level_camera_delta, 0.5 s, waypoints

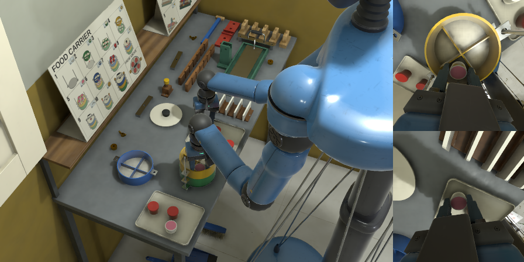R 37 1460 1365, 0 100 0, 98 0 19, 39. L 12 1408 1090, 0 100 0, 98 0 18, 45. Base. Camera 2315, 0 74 67, 100 0 0

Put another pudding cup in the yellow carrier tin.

R500473497500500500496 L500474498500500500500 B500500500
